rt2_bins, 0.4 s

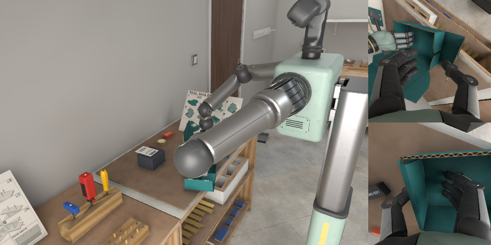R 529 -84 853, 4 -10 -99, -42 90 -11, 51, tips 0 -35 145, 23 37 146, 0 34 146, -23 34 146. L 409 133 967, 35 -52 -78, -35 70 -62, 51, tips 0 35 145, 23 -33 147, 0 -33 147, -23 -33 146. Base. Camera -132 1039 1654, 54 -74 -40, -82 -58 -3

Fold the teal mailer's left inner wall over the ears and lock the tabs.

0 128 128 128 128 128 128 146 128 128 128 128 127 128 128 128 128 128 129 128 89 160 97 76 112 148 152 128 128 128 128 128 128 128 128 128 128 128 128 128 128 128
